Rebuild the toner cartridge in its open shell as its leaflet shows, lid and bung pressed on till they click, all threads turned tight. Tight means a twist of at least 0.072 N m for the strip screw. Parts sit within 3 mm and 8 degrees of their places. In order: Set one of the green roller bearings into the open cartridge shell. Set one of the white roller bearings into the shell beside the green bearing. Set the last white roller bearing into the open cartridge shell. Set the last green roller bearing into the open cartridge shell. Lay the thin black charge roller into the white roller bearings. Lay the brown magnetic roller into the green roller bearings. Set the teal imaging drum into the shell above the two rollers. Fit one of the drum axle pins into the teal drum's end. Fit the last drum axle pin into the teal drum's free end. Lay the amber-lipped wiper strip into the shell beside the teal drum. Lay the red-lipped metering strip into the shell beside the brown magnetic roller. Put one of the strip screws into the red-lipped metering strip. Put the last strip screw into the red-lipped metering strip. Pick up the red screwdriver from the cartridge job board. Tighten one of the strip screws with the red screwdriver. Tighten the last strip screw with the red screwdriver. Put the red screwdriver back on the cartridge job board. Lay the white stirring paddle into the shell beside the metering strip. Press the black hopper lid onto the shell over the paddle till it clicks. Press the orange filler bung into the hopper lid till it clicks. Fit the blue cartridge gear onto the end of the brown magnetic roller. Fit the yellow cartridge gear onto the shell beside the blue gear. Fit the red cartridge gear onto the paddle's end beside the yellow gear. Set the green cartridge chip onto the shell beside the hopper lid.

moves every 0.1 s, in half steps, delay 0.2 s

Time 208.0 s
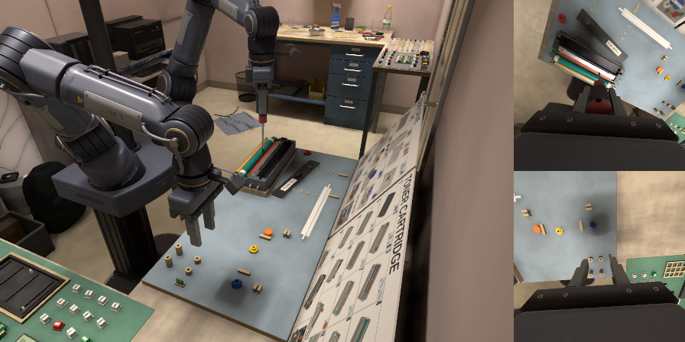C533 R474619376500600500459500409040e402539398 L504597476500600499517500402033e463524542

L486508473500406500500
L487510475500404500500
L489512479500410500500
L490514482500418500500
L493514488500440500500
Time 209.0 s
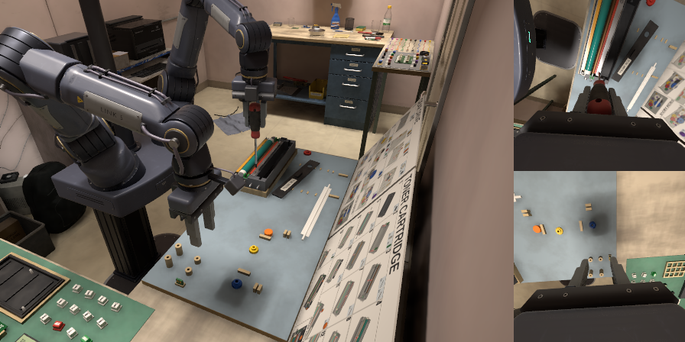C533 R474619376500600500459500409040e402539398 L499603466500600500598500480033e460524531

hold
hold
hold
hold
hold
L497498503
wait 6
L498500501500490500500
L497500499499480498500
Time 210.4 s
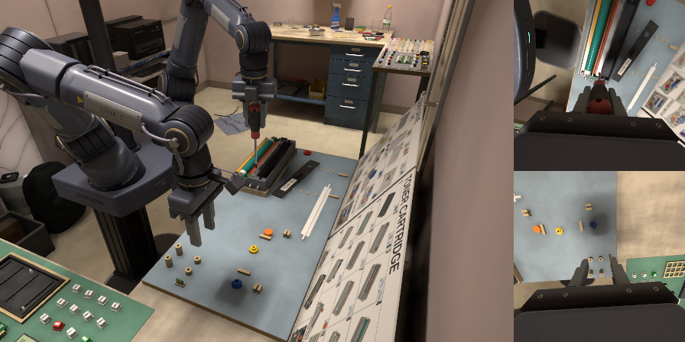C533 R474619376500600500459500409040e402539398 L499603466500600500598500480033e460524531

L494502496499470498500
L493506494500468500500
L495508498500480500500
L498508501
L499508503
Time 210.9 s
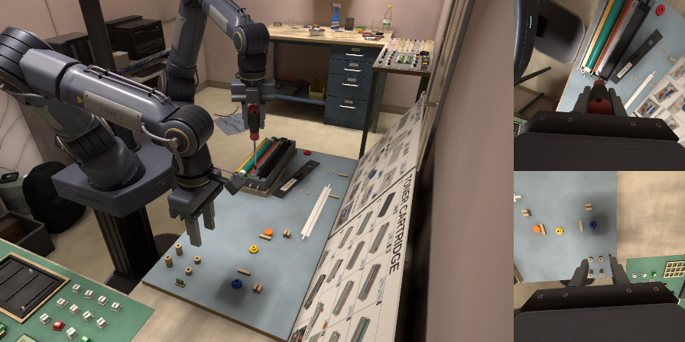C533 R474620376500600500459500409040e402539398 L498605465500600500600500502033e459524529

L499508503
L499510503
hold
hold
L501506502500550500500
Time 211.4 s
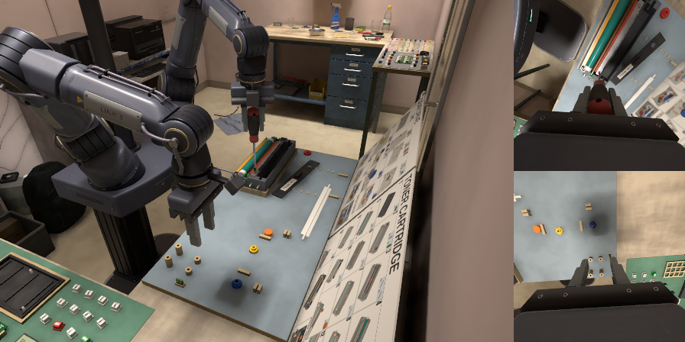C533 R474619376500600500459500409040e402539398 L498606465500600500600500502033e459524529

L501504502500600500500
L501504502499620498500
L501504502497620499500
L501504502499624498500
L501504502499622498500
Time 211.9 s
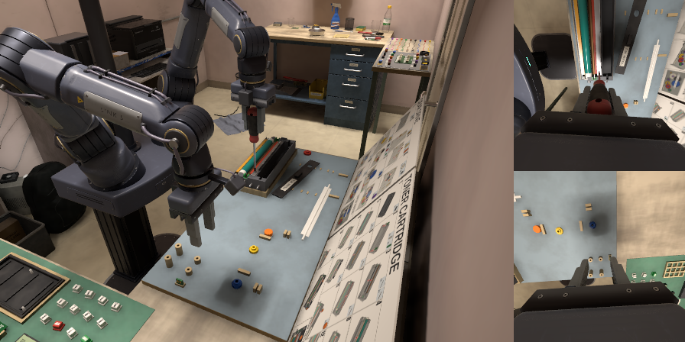C533 R474619376500600500459500409040e402539398 L498606465500600500572500430033e463525531

L501504502499622498500e529512516
L501504502499620498500
L500504500499624498500
L498504501499616498500
L499504503499574498500
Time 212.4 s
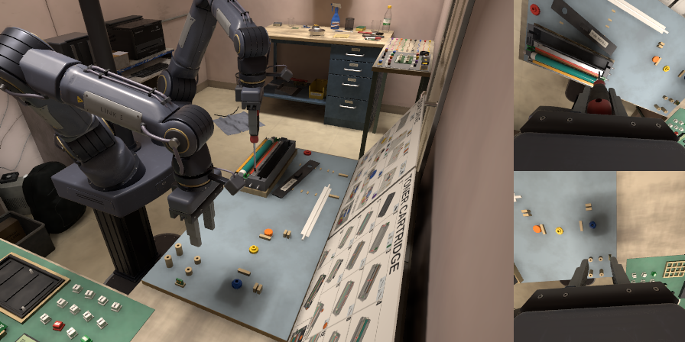C533 R474619376500600500459500409040e402539398 L498606464500600500469500405033e469528535

L501504502
L501504502500506500500
hold
hold
L499502503497548499500
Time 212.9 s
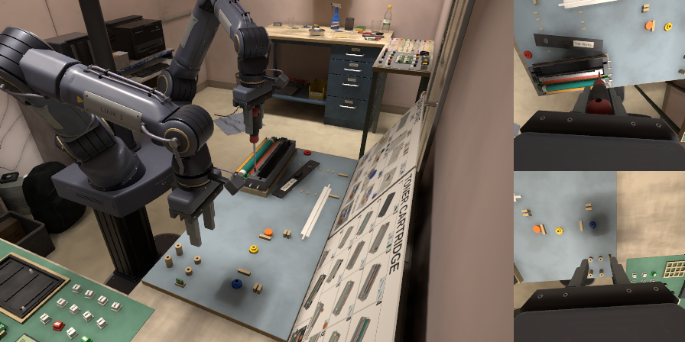C533 R474619376500600500459500409040e402539398 L498606464500600500440500420033e471529536

L499502503497594499500
L498504501499614498500
L498504501499616498500
L499502503499618498500
L499502503497616499500
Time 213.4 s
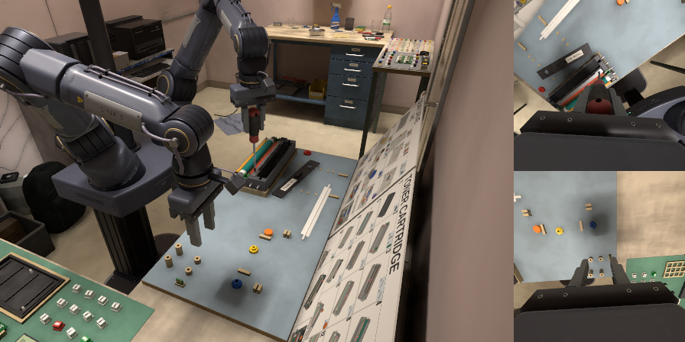C533 R474619376500600500459500409040e402539398 L498606464500600500401500484033e475531537

L499504503499618498500
L499504503499618498500e531520510
L499502503500616500500
L499502503500616500500
L499504503499616498500
